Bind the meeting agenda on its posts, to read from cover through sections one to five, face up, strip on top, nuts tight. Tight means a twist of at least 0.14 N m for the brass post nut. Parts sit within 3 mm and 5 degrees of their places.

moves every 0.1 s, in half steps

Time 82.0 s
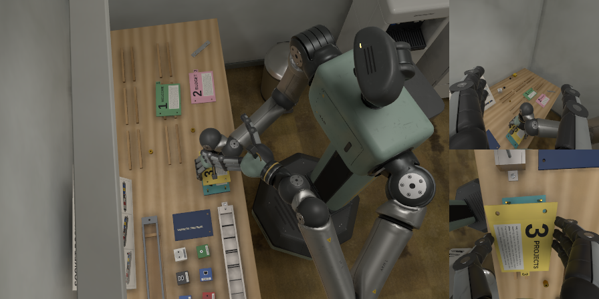C571 R488919380501599489401499484099t500439645i523556646m500555647r477555647e554872432 L501786359430525567568496573126t500576645i523426647m500426647r477426647e576801250

R493528501531498504500
R497528501516500504500
R503516499
hold
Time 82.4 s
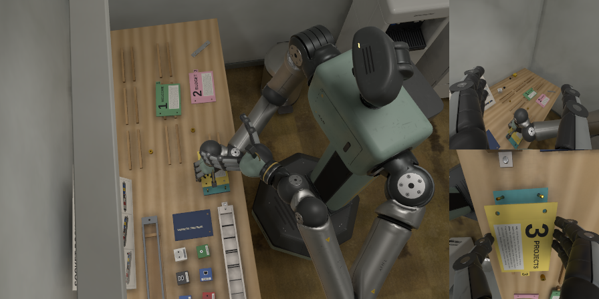C571 R487924380499600500401499483099t500439645i523556646m500555647r477555647e546870435 L501786359430525567568496573126t500576645i523426647m500426647r477426647e576801250

hold
hold
R501500489
R503502477
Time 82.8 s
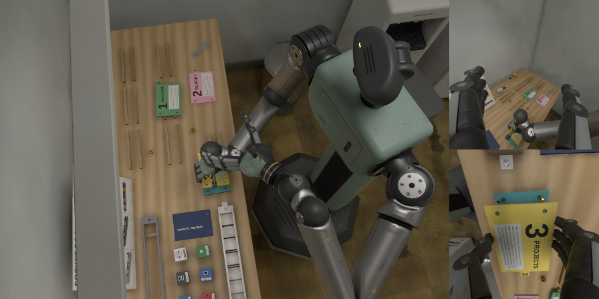C571 R487925378499600500401499483099t500439645i523556646m500555647r477555647e546870434 L501786360430525567568496573126t500576645i523426647m500426647r477426647e576801250

R504504478501498498500
R505506485
R504504493
hold
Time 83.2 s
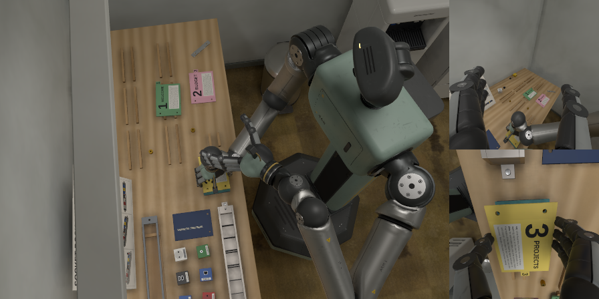C571 R488926375500600500402500483099t500439645i523556646m500555647r477555647e546871431 L501786359430525567568496573126t500576645i523426647m500426647r477426647e576801250

hold
hold
R502502501
R502506501
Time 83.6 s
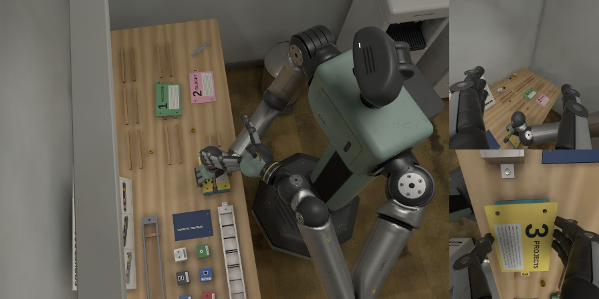C571 R487927376500600500402500483099t500439645i523556646m500555647r477555647e546871431 L501786359430525567568496573126t500576645i523426647m500426647r477426647e576801250

R503506499
R500506500499500502500
hold
R502500501
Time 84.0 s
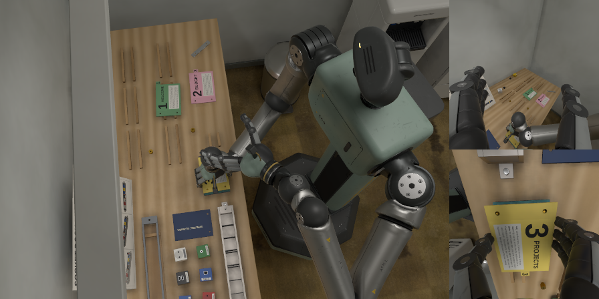C571 R487928375500600500402500483099t500439645i523556646m500555647r477555647e548871429 L501786359430525567568496573126t500576645i523426647m500426647r477426647e576801250

hold
hold
R504498502500502500500
R504498502500504500500
hold
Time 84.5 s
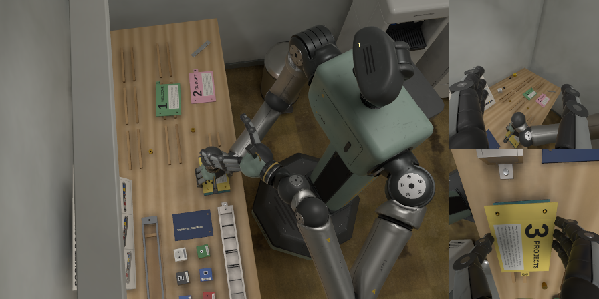C571 R488928375500600500401500484099t500439645i523556646m500555647r477555647e548871429 L501786359430525567568496573126t500576645i523426647m500426647r477426647e576801250

hold
R502498501500502500500
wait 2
R500498500
hold
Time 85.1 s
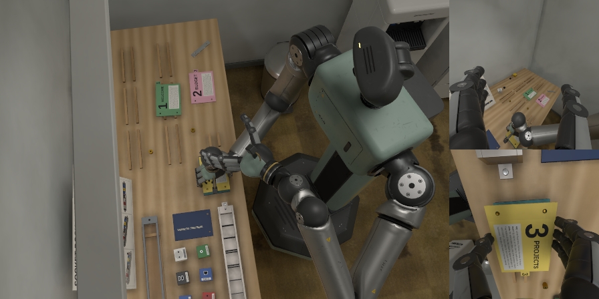C571 R488928376500600500401500485099t500439645i523556646m500555647r477555647e548871429 L501786359430525567568496573126t500576645i523426647m500426647r477426647e576801250

R500502500
R502504501
R502506501
R502506501
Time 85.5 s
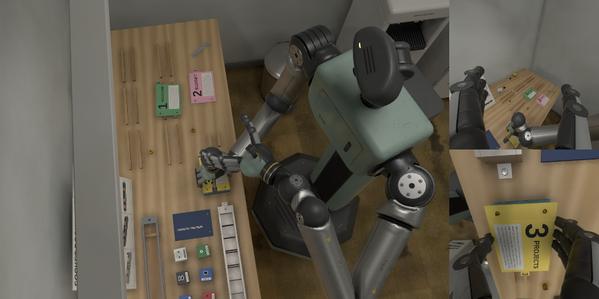C571 R487929375500600500401500485099t500439645i523556646m500555647r477555647e549871428 L501786359430525567568496573126t500576645i523426647m500426647r477426647e576801250

hold
R502500501
hold
hold
R502496501
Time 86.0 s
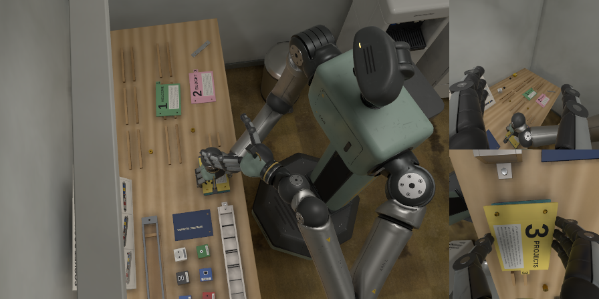C571 R487930375500600500401500485099t500439645i523556646m500555647r477555647e549871428 L501786359430525567568496573126t500576645i523426647m500426647r477426647e576801250

R502494501
R500492500
R502490501
R502492501
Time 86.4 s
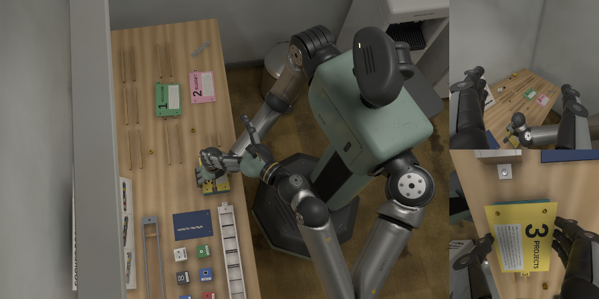C571 R487928375500600500401500485099t500439645i523556646m500555647r477555647e548871429 L501786359430525567568496573126t500576645i523426647m500426647r477426647e576801250

hold
hold
R502498501500498500500
R502498501500496500500
